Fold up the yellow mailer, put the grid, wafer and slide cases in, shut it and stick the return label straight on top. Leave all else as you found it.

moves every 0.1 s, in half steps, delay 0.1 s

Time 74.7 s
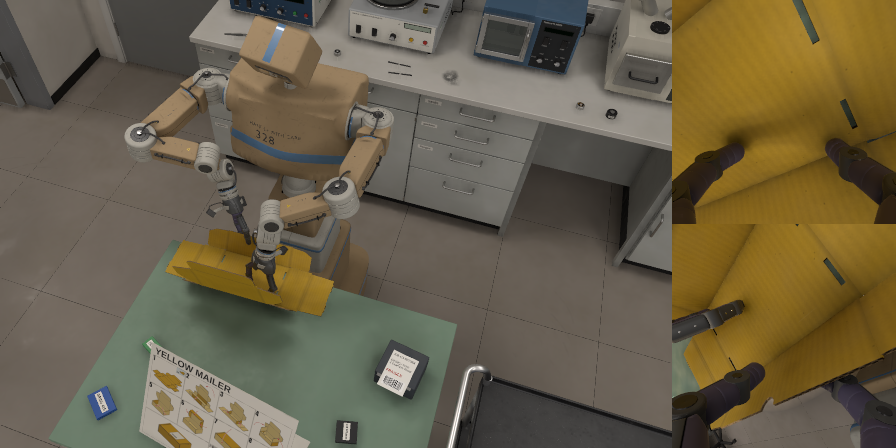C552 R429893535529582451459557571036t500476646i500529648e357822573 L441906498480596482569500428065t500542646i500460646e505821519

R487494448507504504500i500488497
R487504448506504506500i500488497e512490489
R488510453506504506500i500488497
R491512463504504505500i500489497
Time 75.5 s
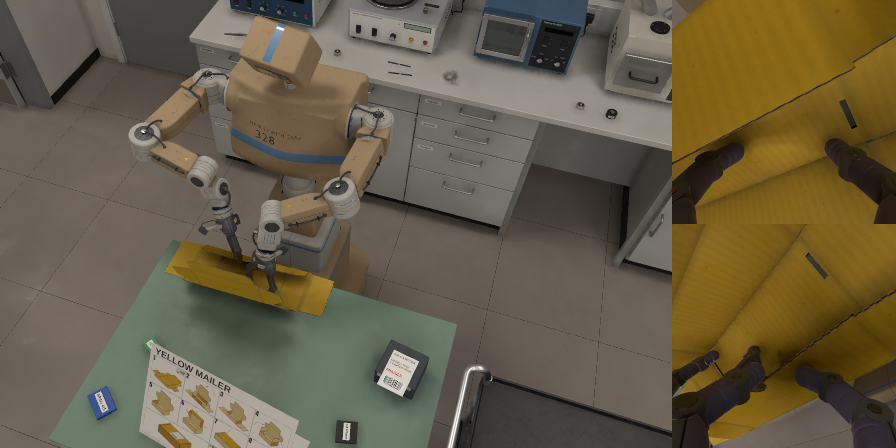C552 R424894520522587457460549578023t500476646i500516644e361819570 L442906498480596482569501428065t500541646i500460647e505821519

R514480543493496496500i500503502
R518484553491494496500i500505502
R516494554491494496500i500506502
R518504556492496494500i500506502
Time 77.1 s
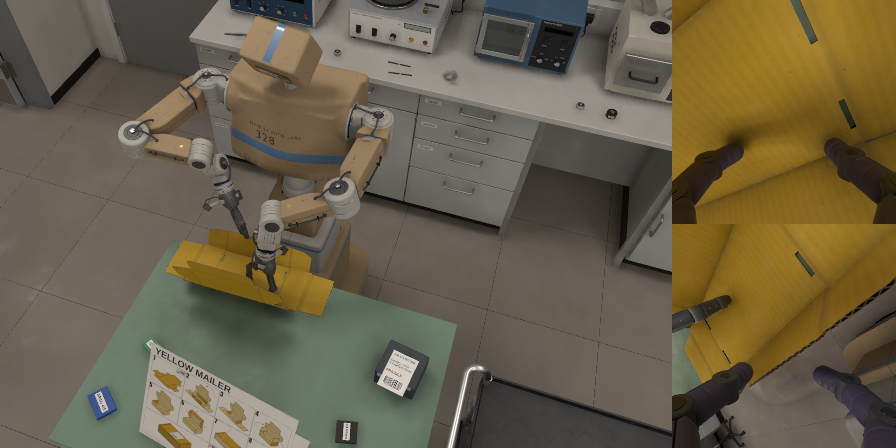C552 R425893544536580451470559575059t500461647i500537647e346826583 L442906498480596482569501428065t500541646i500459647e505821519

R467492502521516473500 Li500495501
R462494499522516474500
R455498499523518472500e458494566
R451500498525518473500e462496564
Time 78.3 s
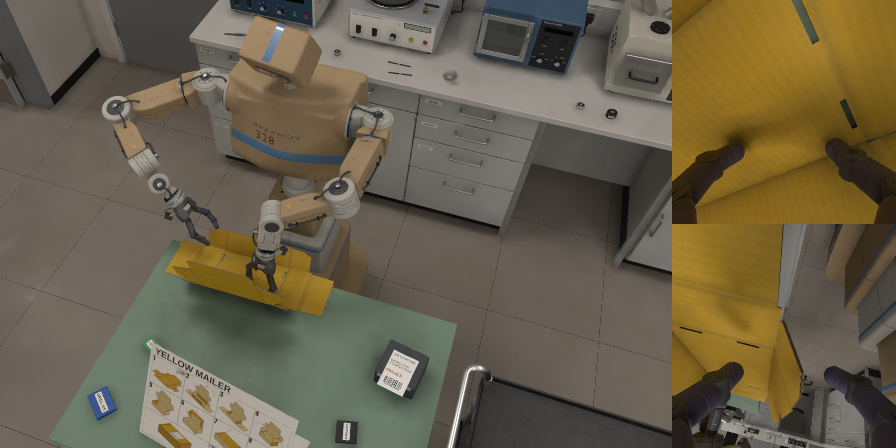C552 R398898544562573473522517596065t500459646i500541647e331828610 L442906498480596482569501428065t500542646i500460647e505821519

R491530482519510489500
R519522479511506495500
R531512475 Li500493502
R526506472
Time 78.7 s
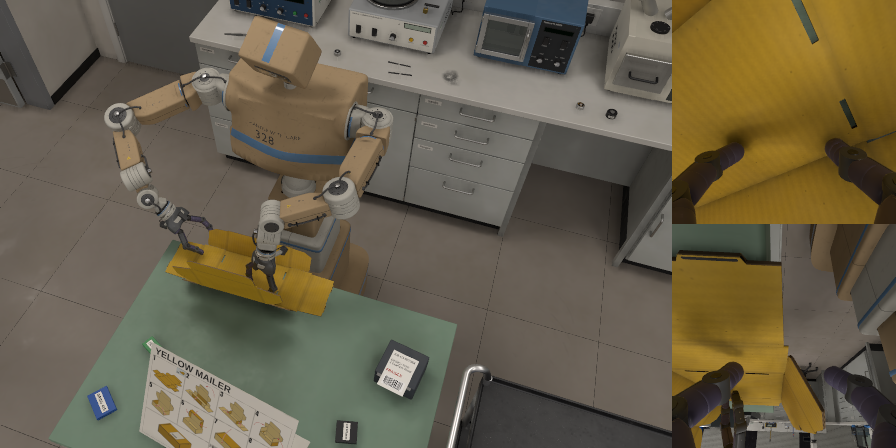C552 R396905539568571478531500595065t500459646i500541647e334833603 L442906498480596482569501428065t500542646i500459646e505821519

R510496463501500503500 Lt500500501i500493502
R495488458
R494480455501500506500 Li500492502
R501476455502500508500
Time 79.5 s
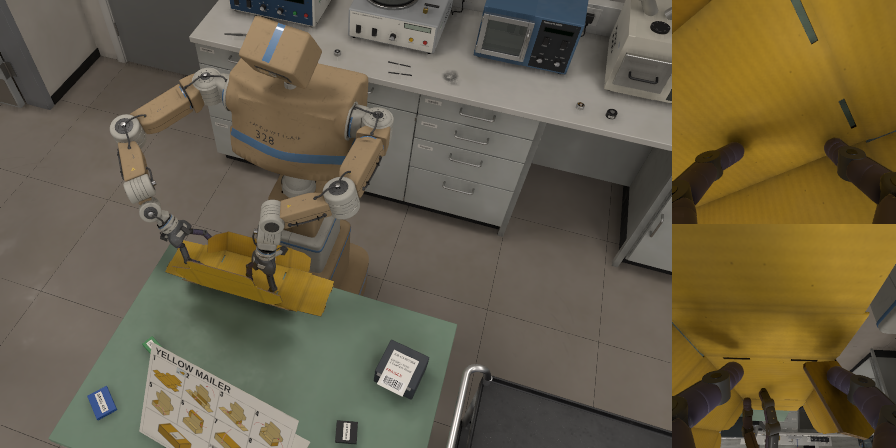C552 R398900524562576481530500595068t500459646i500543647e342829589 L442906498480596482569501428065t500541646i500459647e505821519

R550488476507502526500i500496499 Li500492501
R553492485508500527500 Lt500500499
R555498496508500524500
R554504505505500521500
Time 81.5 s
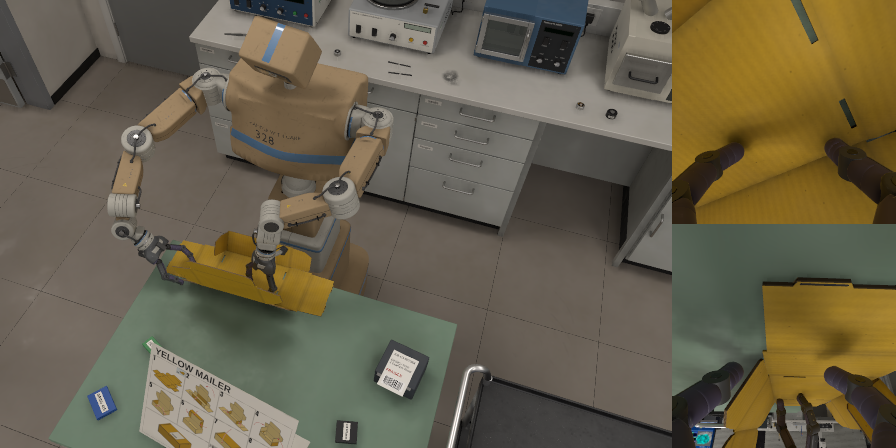C552 R383905509568570479530499595065t500459646i500541647e355830575 L442906498481596482569500428065t500541646i500459646e505820519

R539502510
R528498531 Li500491502
R521488543501500503500 Lt500502500
R520480545501500506500
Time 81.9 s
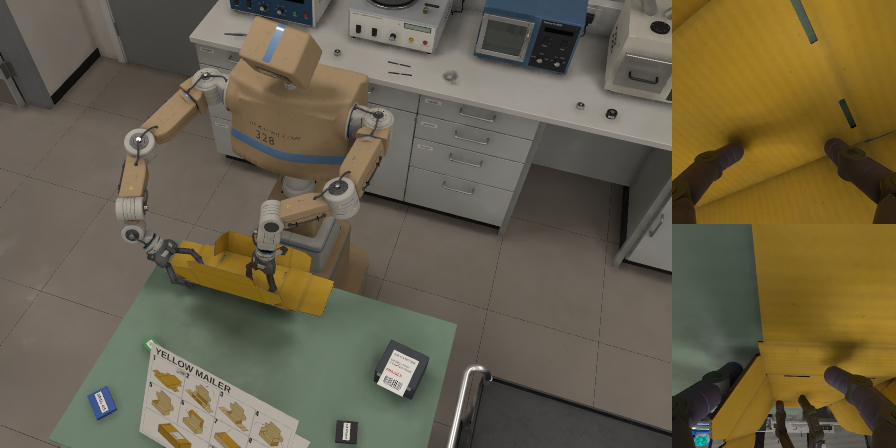C552 R390905512567571478531500595066t500458646i500541647e349831581 L442906498481596482569500428065t500541646i500459646e505821519

R528474541501500506500
R535474533503500507500t500501499
R544476527505498511500t500502499
R550480519506498516500 Li500490501
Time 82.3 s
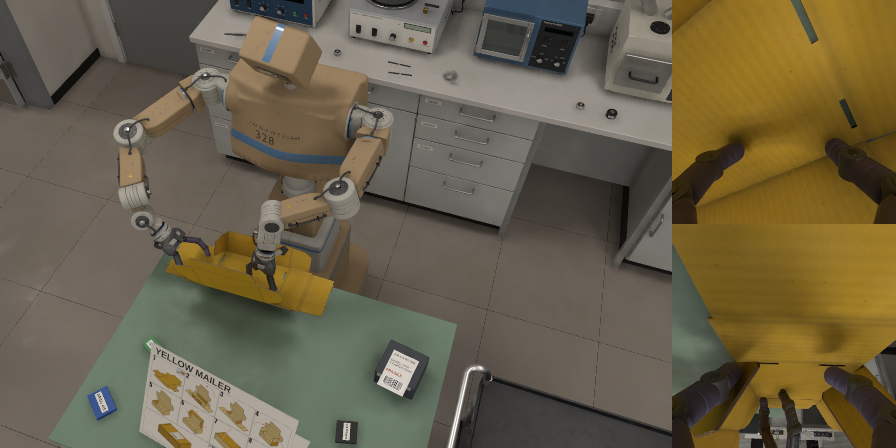C552 R396901519563575479531500595067t500457646i500541647e344829586 L442906498480596482569501427065t500542646i500460647e505821519

R556484506507500522500t500503500
R555488496508500527500
R555492486508498527500
R552498477508498527500
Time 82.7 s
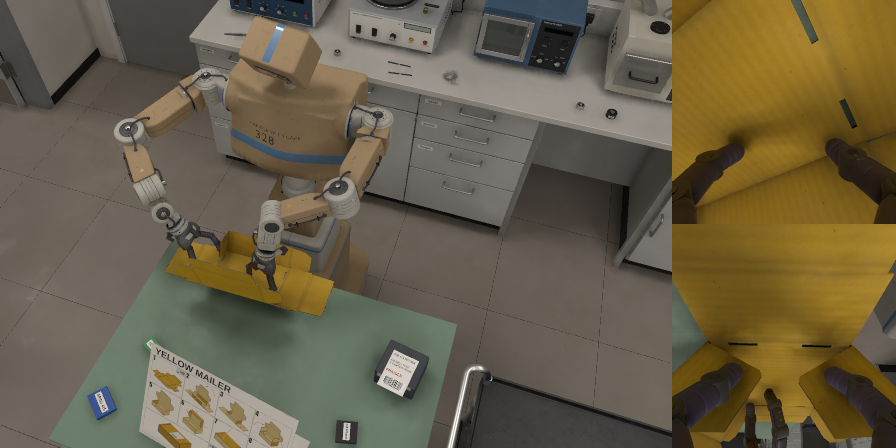C552 R405899520553583483531500595065t500459646i500541647e348826581 L442906498480596482569501427065t500542646i500460647e505821519

R544504470507500519500
R539508464504500512500 Li500489501
R525510466
R519510472t500499500
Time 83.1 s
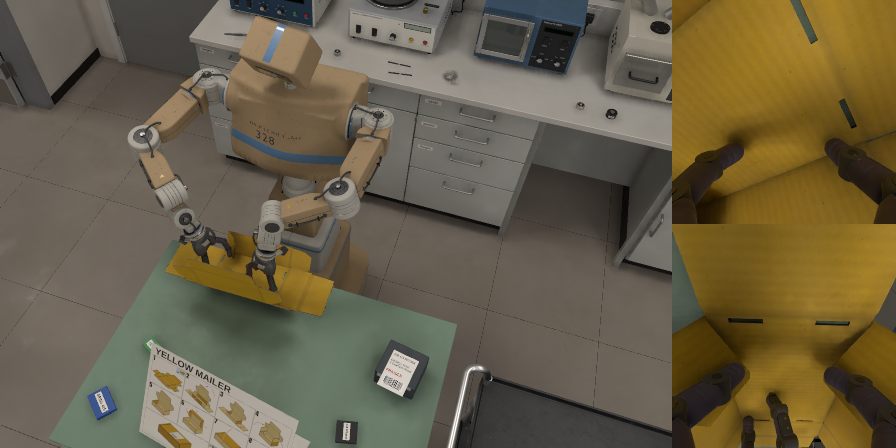C552 R414900513540591488530499595064t500460646i500541647e364822569 L442906498480596482569501427065t500541646i500459647e505821519

R516512491501500506500
R519514508502500511500t500498500
R520516516501500513500
R518518517501500510500t500498500
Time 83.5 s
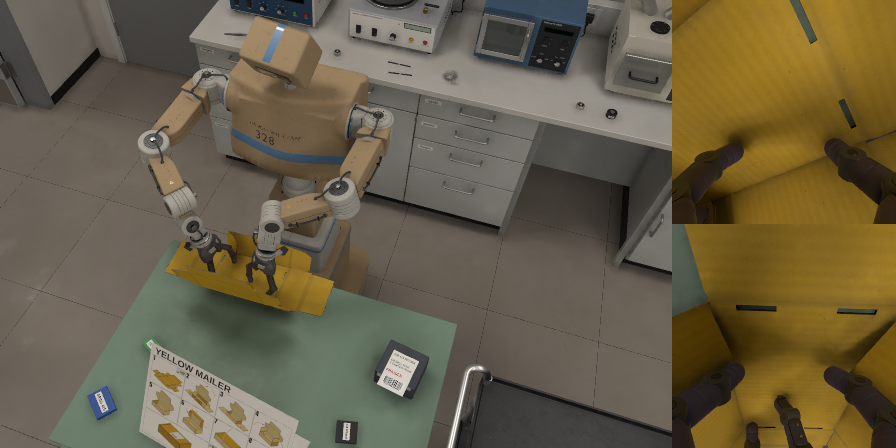C552 R417903511537592489530499595064t500460646i500541647e368823566 L442906498480596482569501427065t500541646i500459647e505821519

R509520511i500501499
R503520507501500503500
R501514503
hold
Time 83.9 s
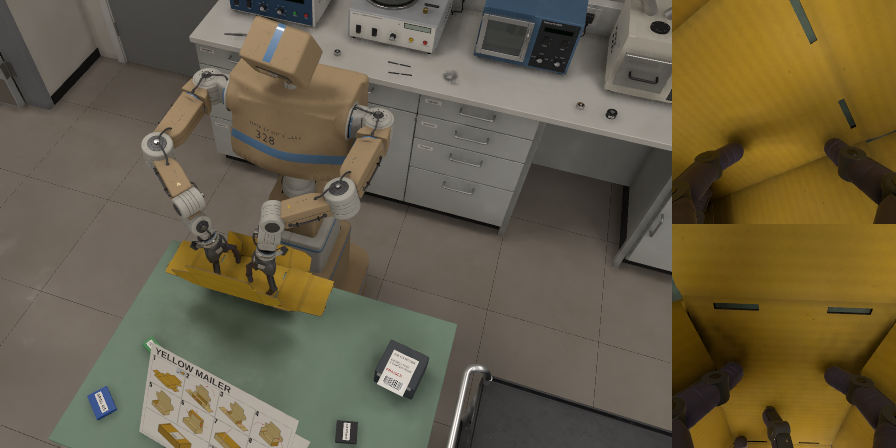C552 R419906513533594489530500595066t500459646i500541645e370824565 L442906498480596482569501427065t500541646i500459647e505821519

Rt500499501i500500501
Ri500500502
R499514504502500501500 L504510505t500503501
Rt500498501 L507486504
Ri500500502 L515458503501506498500i500490500e512470493
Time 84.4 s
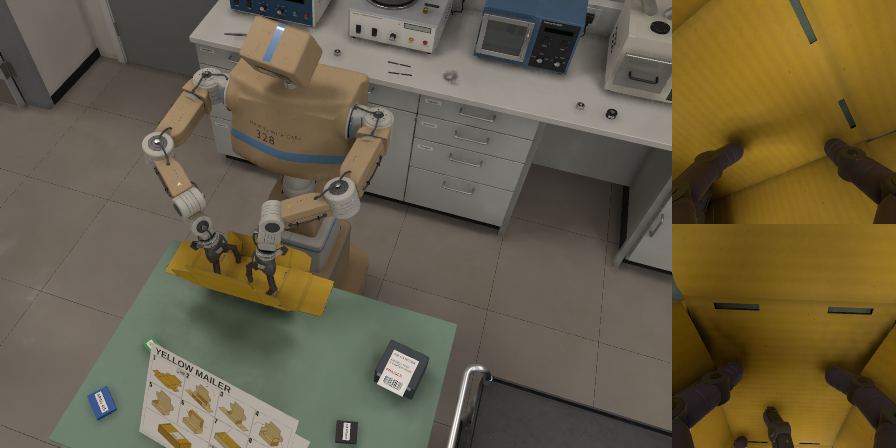C552 R419906513533594489530500595066t500459646i500542646e370824565 L442905498481597483569501427072t500543647i500454648e505820519

L542442495501516506500t500500499i500499500e562458479
L574444487502528511500t500498499i500507499
L590456488503536514500i500509499
L586466498503536514500
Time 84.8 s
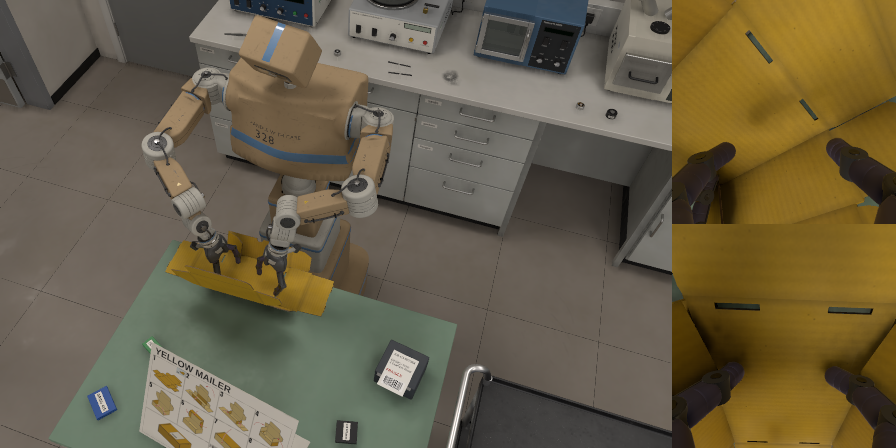C552 R419906513533594489530500595065t500459646i500541646e370824565 L452896496474596486558504419072t500542646i500454647e518814515

Rt500497501 L582474507503536514500
L576484515502536516500
Ri500500502 L573492517500536517500
Rt500497500 L571498516500536517500
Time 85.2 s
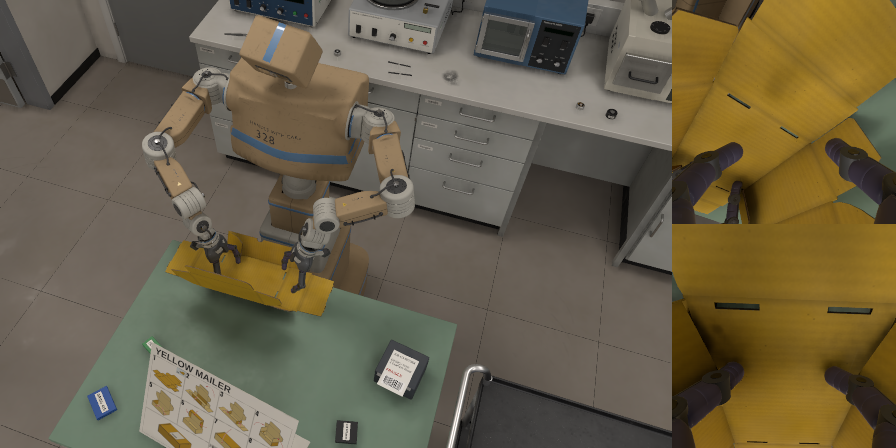C552 R419906513533594489530500595065t500459646i500541646e370824565 L470891498460591496531510406066t500542646i500459646e549814515

L565504515499534519500
L560508511498534521500
L551512510497534519500
L540516512497532519500
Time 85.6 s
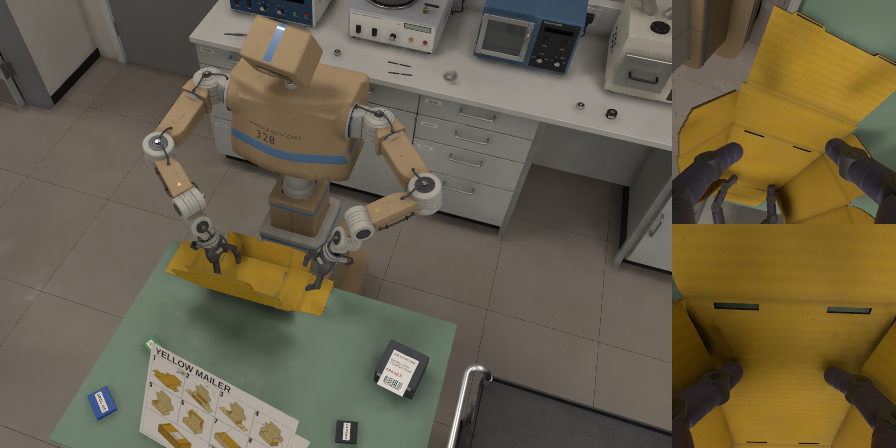C552 R419906513533594490530500595065t500458646i500541647e370824565 L482893501448585506506511401066t500542646i500459646e565818521

L528524519495532521500
L518528527493532522500
L506534538492532523500
L494534542492528523500
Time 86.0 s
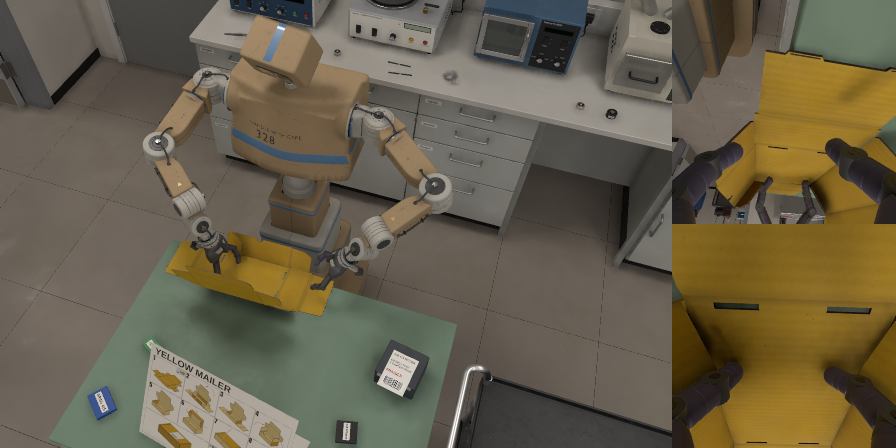C552 R419906513533594490530500595065t500458646i500541647e371824565 L486899506438577516482506402066t500542646i500459646e572823525

L479532539494522520500
Ri500501501 L466526533496514514500
L456518523
L454510510499502502500e466506479
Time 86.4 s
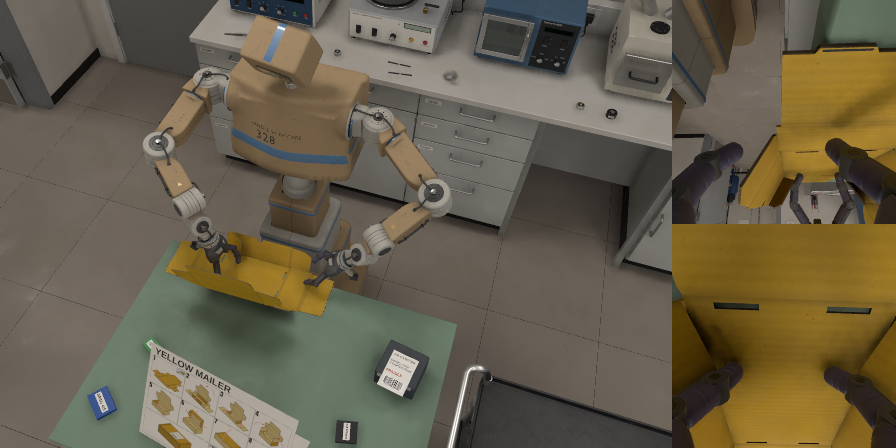C552 R419906513533594490530500595065t500458646i500541647e371824565 L480905513432571521470500405066t500542646i500459646e570829524

L467502485e464498478
L481496463498500499500
L485484458498500496500
L479476459499500494500
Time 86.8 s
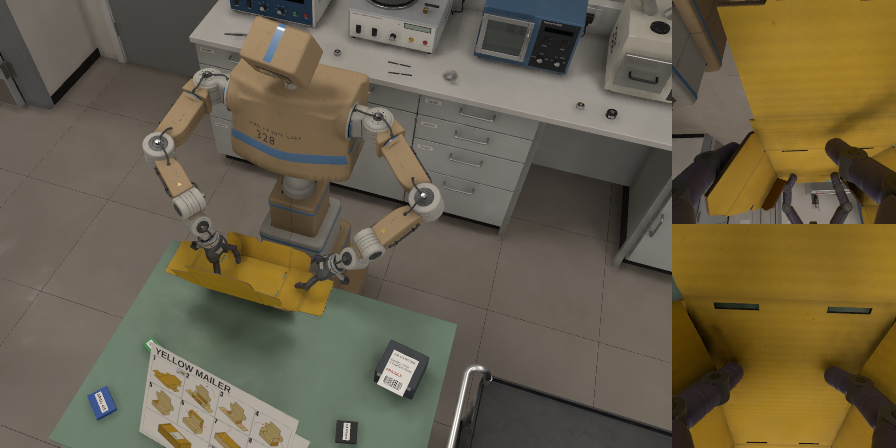C552 R419906513533594490530500595065t500459646i500541646e370824565 L475905508433571521470500405067t500542646i500458646e565828522

L469472467497498493500
L461474472497498491500
L455476482494500484500i500503500
L448480491493500478500
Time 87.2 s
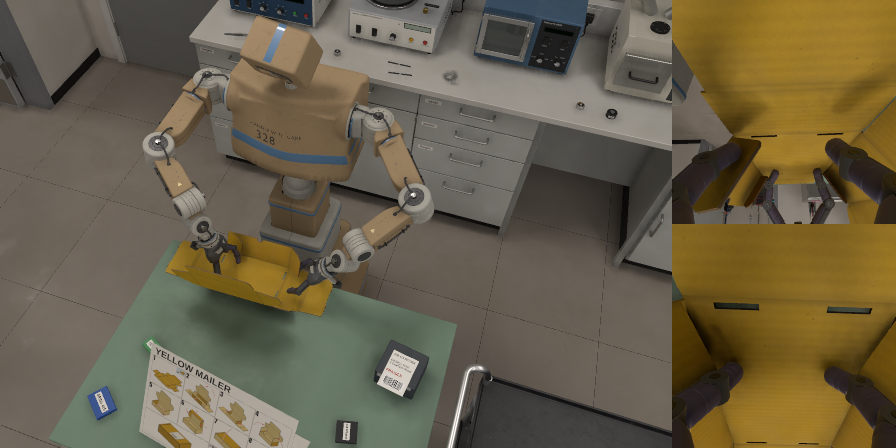C552 R419906513533594490530500595065t500459646i500541646e370824565 L468900501438576520470500405068t500542646i500457646e554824517

Ri500501502 L443484503491500474500i500504500
Rt500497501 L444488511492500473500
L448494523492500473500
Ri500502501 L453502531491498474500
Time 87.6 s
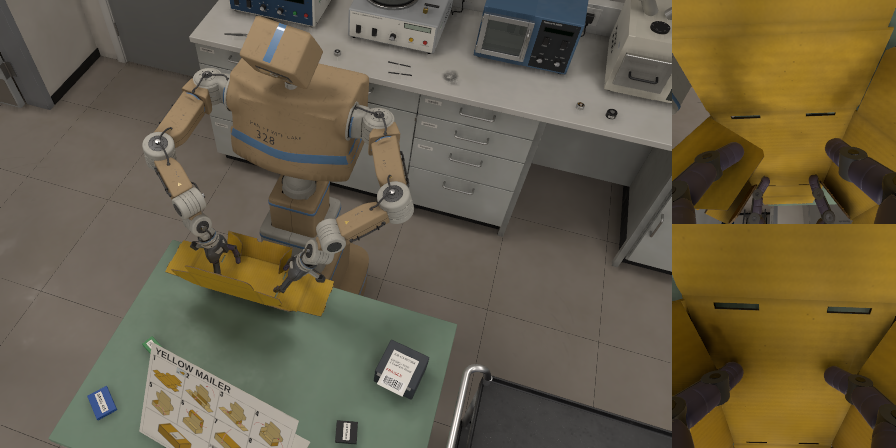C552 R419906513533594490530500595065t500459646i500541647e370824565 L457898502453587515470500405065t500542646i500460646e538818513

L463508538494498484500i500501501
L470512538
L485512529
L501508513501500503500i500499500
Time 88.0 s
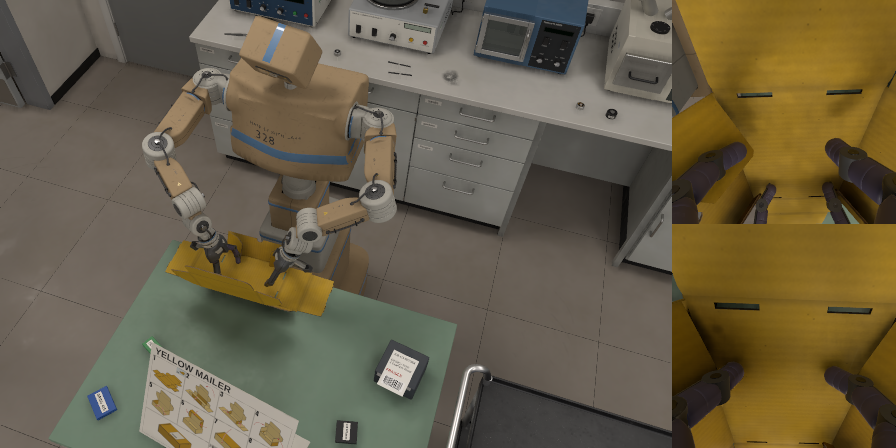C552 R419906513533594490530500595065t500459646i500541647e370824565 L451901509460591512470500405063t500542646i500462647e529818513

Rt500496500 L528496480503500507500i500498500
L552488451504500512500i500497500
L573488441505500521500
L582496449508502527500
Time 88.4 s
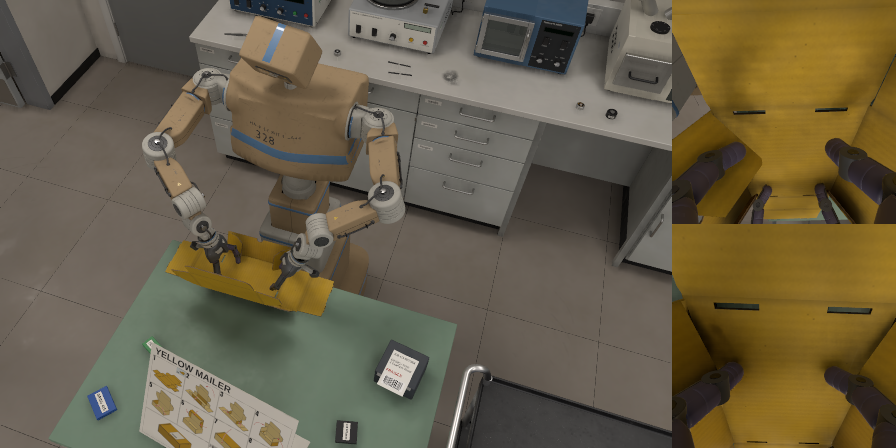C552 R419906513533594490530500595065t500459646i500541646e370824565 L458900503454588514470500404065t500542646i500460647e536819513

L588502451509500530500
L580508453508500527500
L560514444506500523500
L534518439507500519500
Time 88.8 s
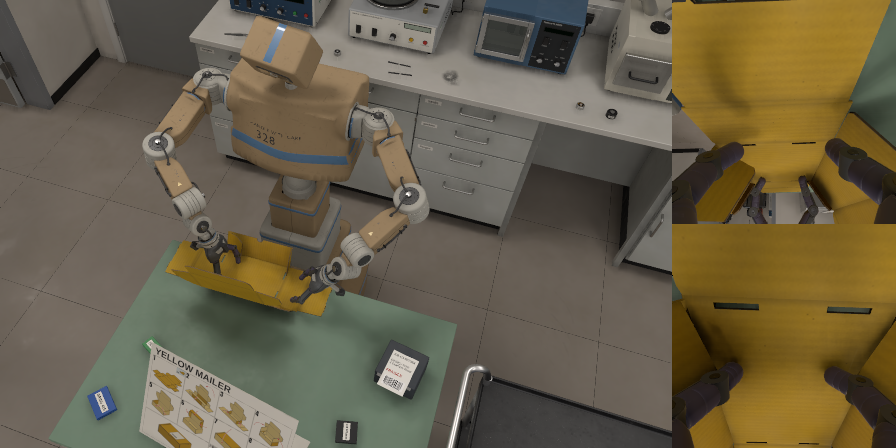C552 R419906513533594490530500595065t500458646i500541646e370824565 L474900492438576520470500405066t500542646i500459647e553823516

L499518441504500512500
L474516449
L456512475
L453506502
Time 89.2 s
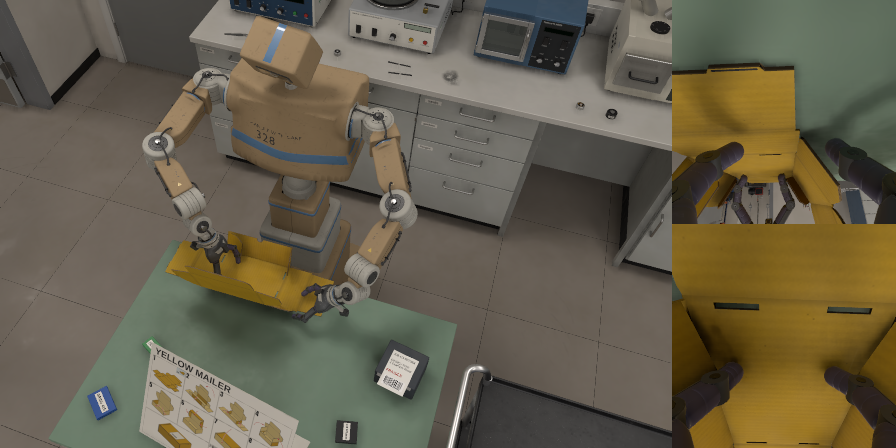C552 R419906513533594490530500595066t500459646i500541646e370824565 L473904480432570522469500405066t500542646i500459647e545828515

Ri500502502 L466504525
L484500538
L501492544499498497500
L508482546498500496500
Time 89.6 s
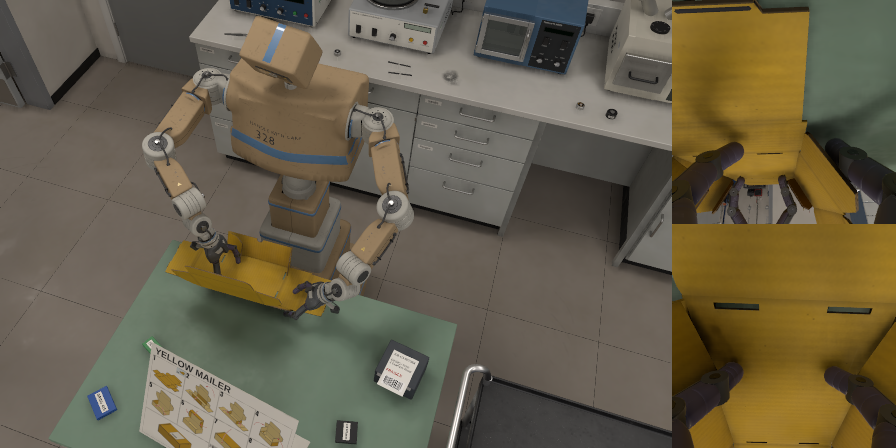C552 R419906513533594490530500595065t500458646i500541647e370824565 L468905487433571521470500405066t500542646i500459647e546829515

L505476547498500496500e538478504
L495474547499500494500e525478502
Rt500496501 L483474547498500489500
L471476543497502483500t500498500
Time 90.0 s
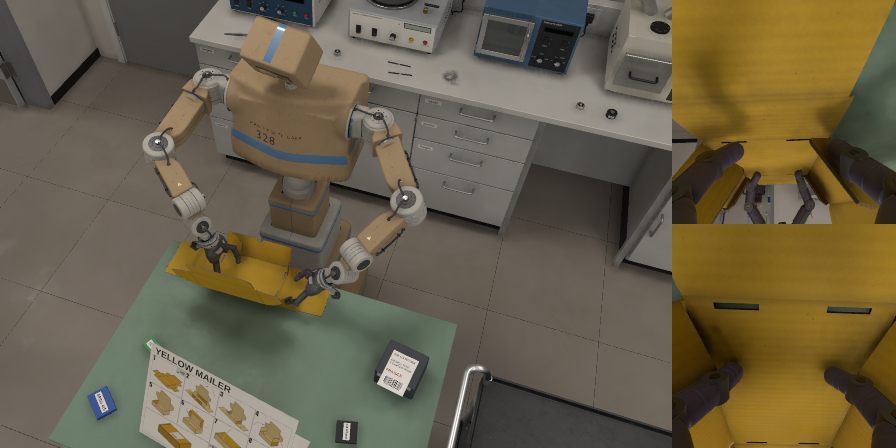C552 R419906513533594490530500595065t500458646i500541647e370824565 L468901495437575519471500404067t500543646i500459647e552825516

L460480538495502479500
L453484534492502476500t500497500
Ri500503501 L448490523492500473500
L445496514492500473500
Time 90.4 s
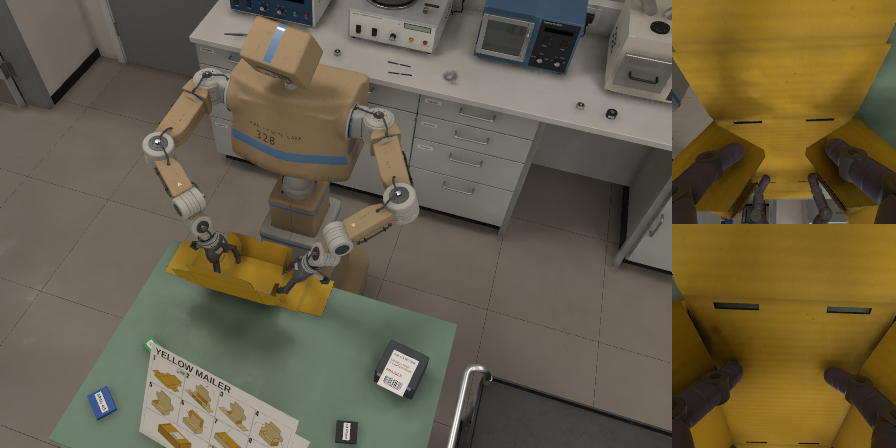C552 R419906513533594490530500595065t500458646i500541647e370824565 L460898502450585516470500405065t500541646i500459647e542820514

L445502504493500478500i500500499
L448506494495500487500
L457512488497500493500
L470512487
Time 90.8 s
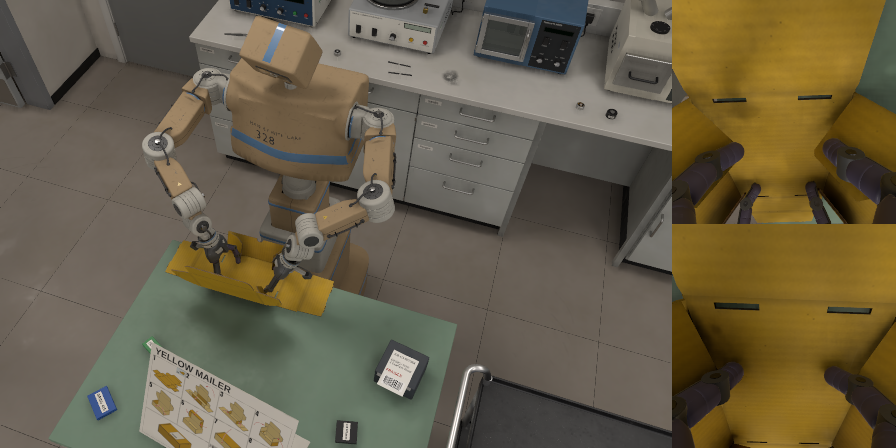C552 R419906513533594490530500595065t500459646i500541647e370824565 L449900501460591513470500405063t500540646i500459646e525818514

L501502498501500503500t500501500
L531490511503500507500
Rt500496500 L557484512504500515500t500502501
L569488505507500522500i500499501
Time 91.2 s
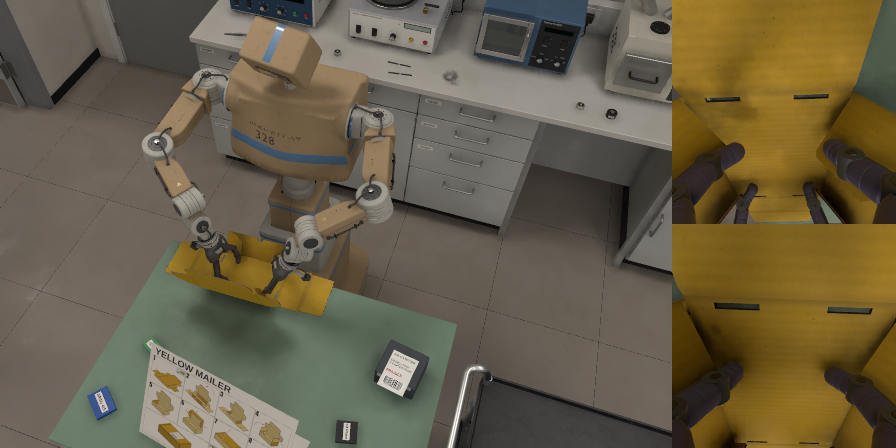C552 R419906513533594490530500595065t500459646i500541647e370824565 L454899501455588514470500405064t500540646i500460646e533819513

L573498489510500528500
L566506477510500531500t500500499
L541506482506500523500t500500499
hold
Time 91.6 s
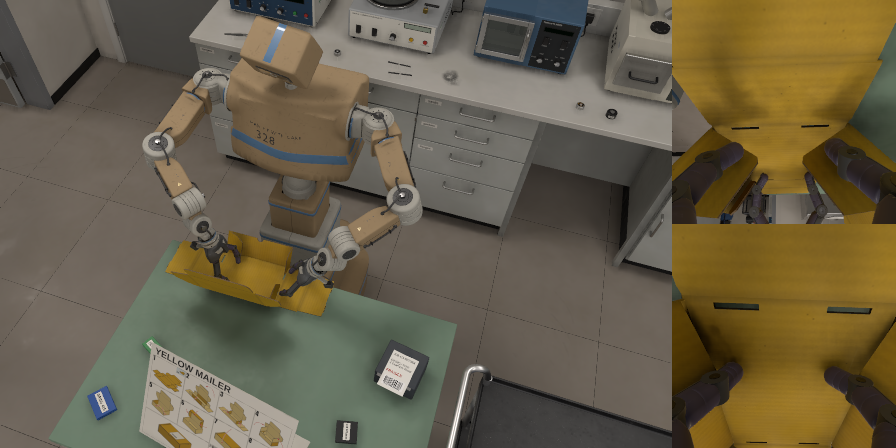C552 R419906513533594490530500595066t500458646i500541646e370824565 L466899498440577519470500405066t500541646i500459647e551824516

L500498500
hold
L502498501
Ri500503502 L526496501503500507500
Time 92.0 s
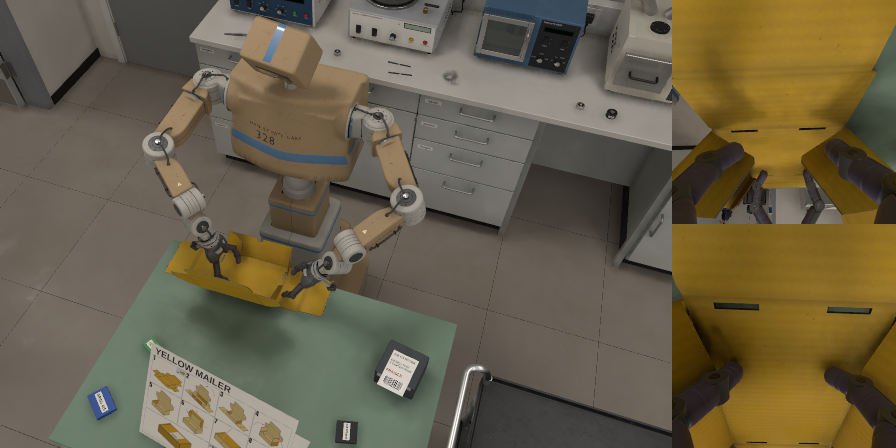C552 R419906513533594490530500595066t500458646i500541646e370824565 L466899498439577519470500405066t500542646i500459647e551825516

L555496496506500516500
L553496497504500515500
Rt500496501 L524498500502500508500
Ri500504501
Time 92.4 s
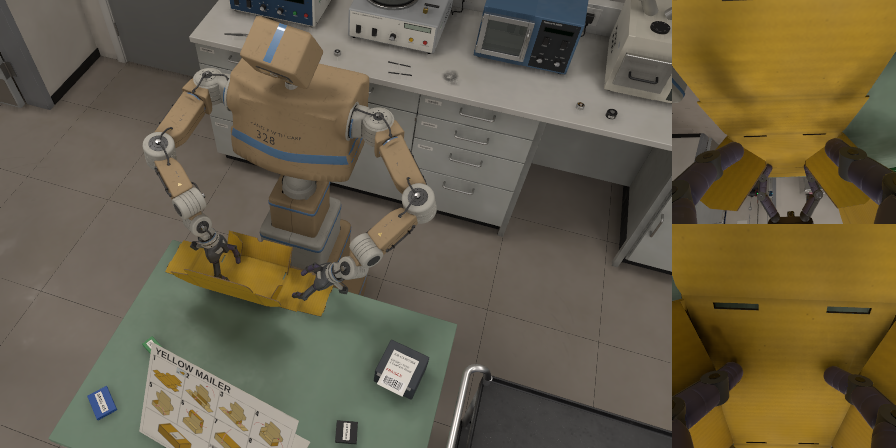C552 R419906513533594490530500595065t500458646i500541647e370824565 L475899497433571521470500405066t500542646i500459647e559826519

hold
hold
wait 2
L496498502
hold
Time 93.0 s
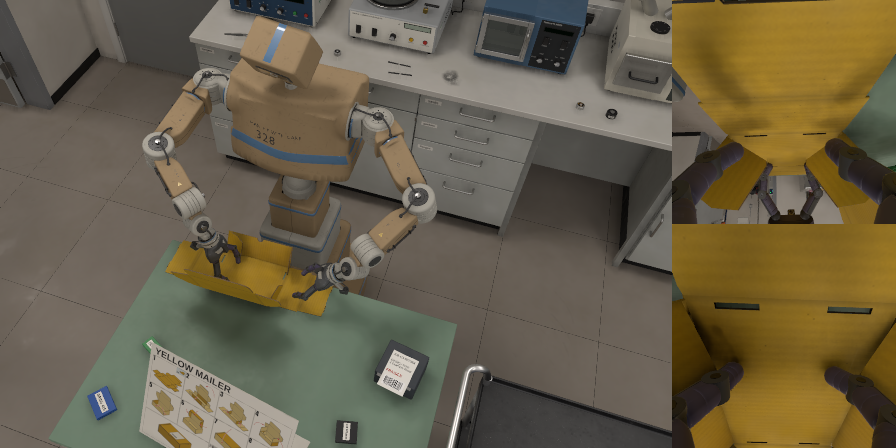C552 R419906513533594490530500595066t500459646i500541646e370824565 L474899497432571521470500405066t500542646i500459647e560826519

Rt500496500
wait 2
Lt500502501i500498500
Lt500515501i500485500
Lt500536496i500463496
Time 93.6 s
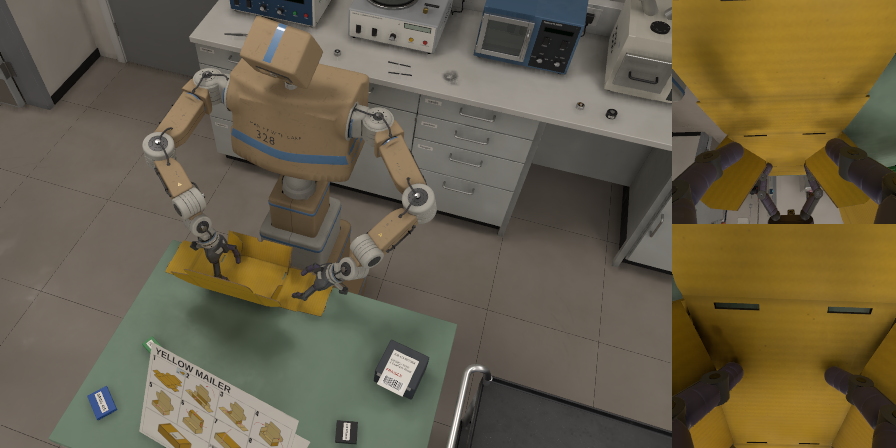C552 R419906513533594490530500595066t500459646i500541646e370824565 L474899497432571521470500405073t500546647i500456647e559826519

Ri500504502 Lt500550485i500449486
Lt500542481i500453481
Rt500497501 Lt500526484
hold
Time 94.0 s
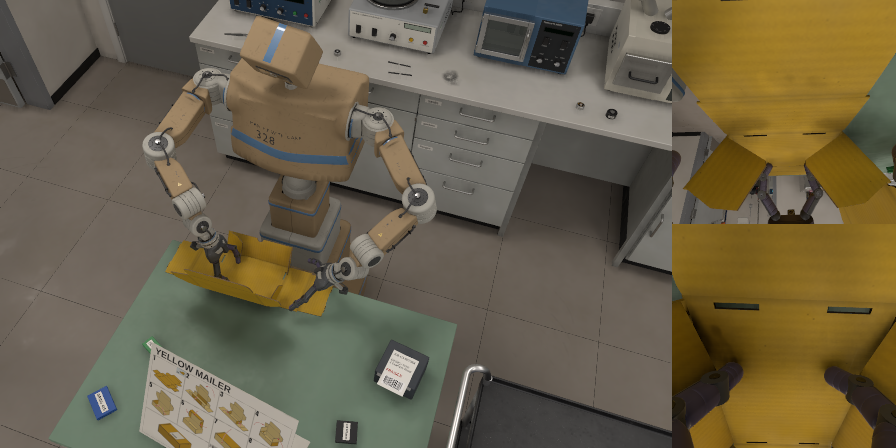C552 R419906513533594490530500595066t500458646i500541647e370824565 L474899497432571521470500405126t500591634i500406634e559826519

hold
hold
hold
L483510508501500503500t500501499
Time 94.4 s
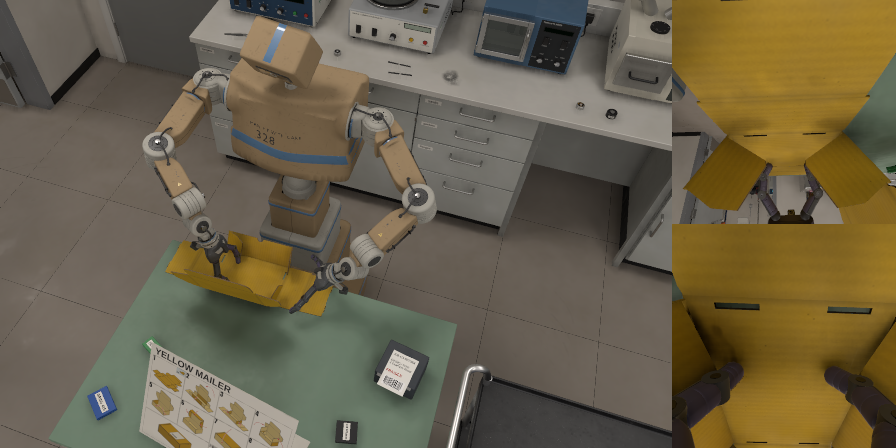C552 R419906513533594490530500595065t500459646i500541647e370824565 L474899497432571521470500405126t500601627i500398629e559826519

L466522511501500506500
Ri500504501 L459528514503500507500
L459528514503500507500
L461526515501500506500
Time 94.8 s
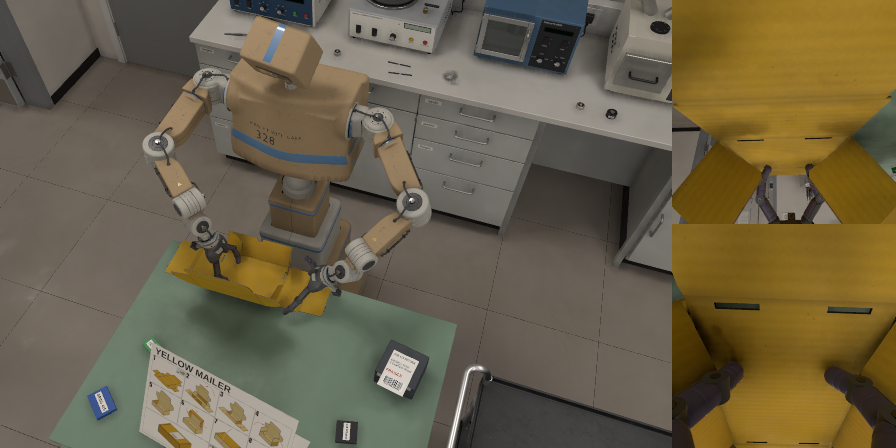C552 R419906513533594490530500595065t500459646i500541647e370824565 L467905499430567523470501405126t500602626i500398629e555832518

L462520513499500504500
L468512512
L469506510
L472504510
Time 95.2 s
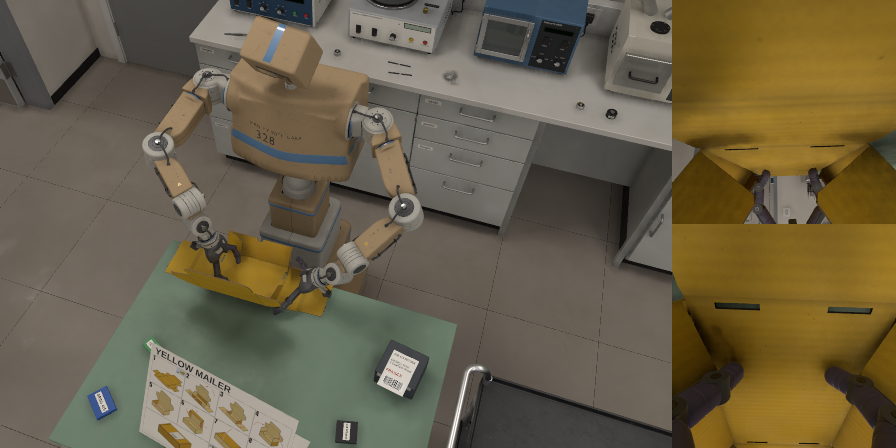C552 R419906513533594490530500595065t500459646i500541647e370824565 L460908501428566523470500405126t500602626i500398629e550835518

Rt500496500 L473502511e479500495
hold
L492496504
L499498502
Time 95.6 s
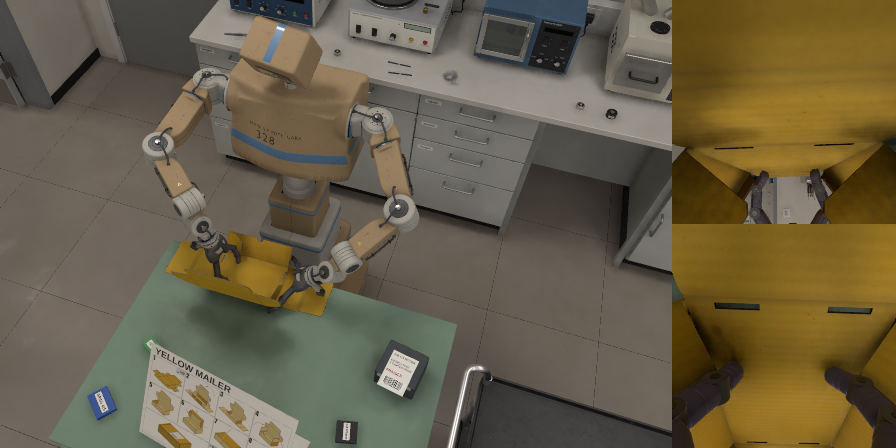C552 R419906513533594490530500595066t500459646i500541646e370824565 L456909502428566523470500405126t500602626i500398629e548835517

hold
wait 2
L501496503t500488510i500513508
hold
L502494501t500489509i500513508
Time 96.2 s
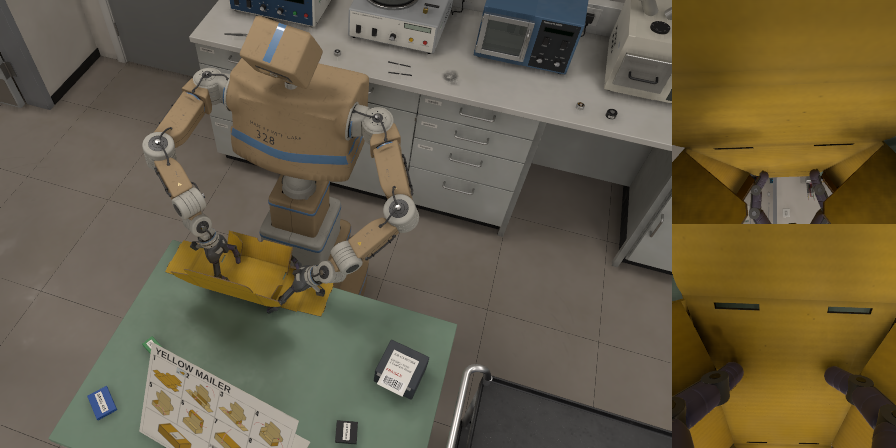C552 R419906513533594490530500595066t500459646i500541646e370824565 L456908503428566523470500405126t500597631i500404633e548835517

L499494502t500496502i500503502
Lt500489505i500515508
L496494502t500480509i500531513
Lt500478510i500536514
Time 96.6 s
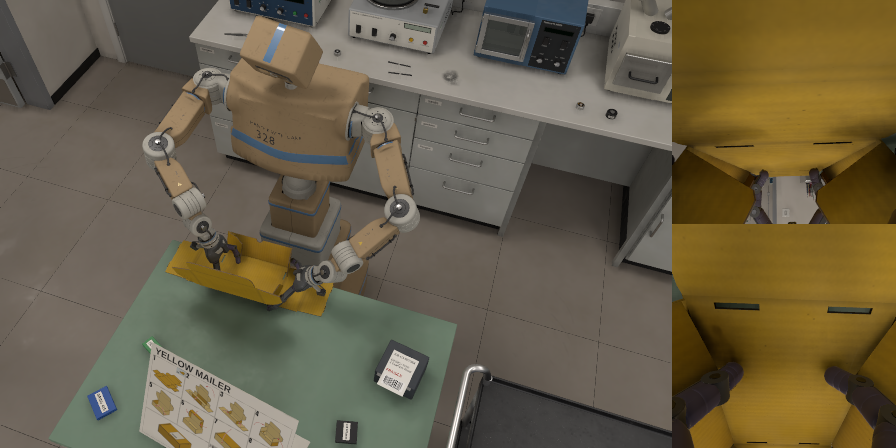C552 R419906513533594490530500595066t500459646i500541646e370824565 L457908502428566523470500405126t500589636i500410636e548835517

L495494504t500476510i500538511
Lt500476509i500534508
L495498504t500477508i500533507
L496498502t500466511i500543509
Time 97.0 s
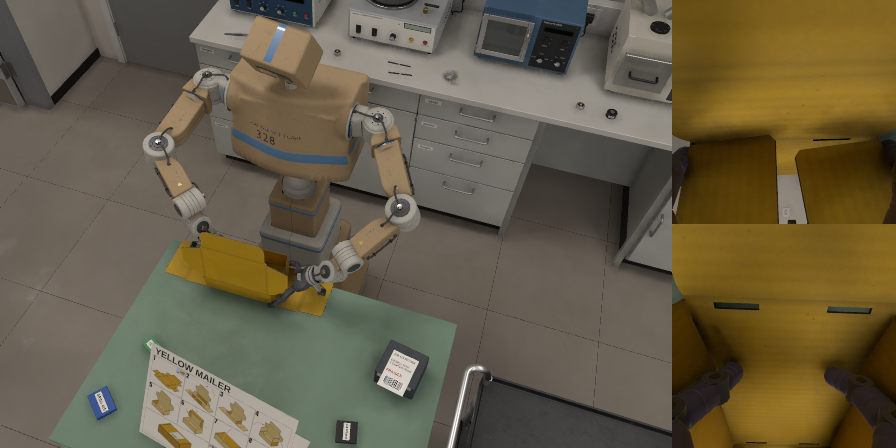C552 R419906513532594490530500595066t500458646i500541646e370824565 L457907502428566523470500405126t500581640i500422642e548835517

L496496502i500544509
Rt500497501 L498496503
L497496505
L497496505
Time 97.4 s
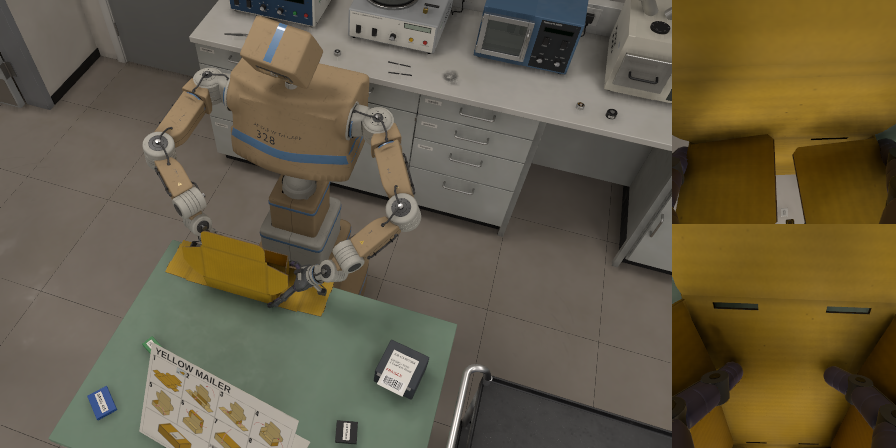C552 R419906513532594490530500595065t500458646i500540646e370824565 L457907502428566522471500404126t500580642i500421642e549834517

Rt500497500 L497496505
hold
Ri500505502 L497496505
hold
Li500546509
R501512503
R501492503t500497499
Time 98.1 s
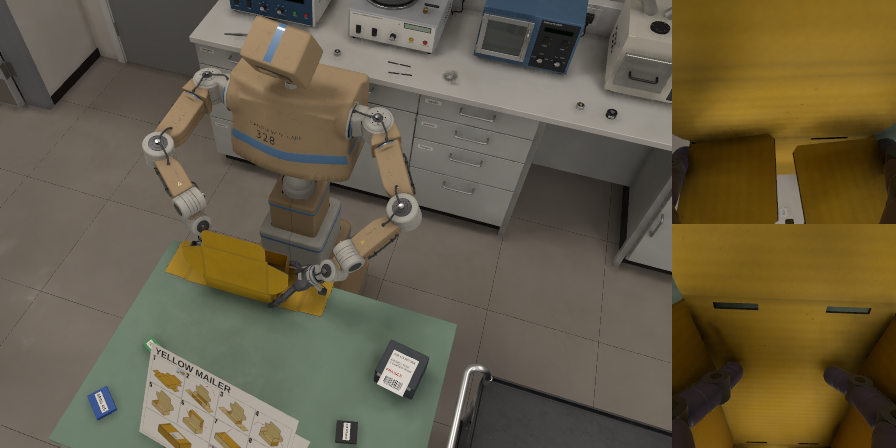C552 R419906513532594490530500595065t500458647i500540647e370824565 L458907502428566522471500404126t500580642i500421643e549834517

R501466503498502499500
R502434504496510492500t500498499
R502414508493520488500i500504499
R501406513492528483500t500505499i500495498 L502498511500504500500
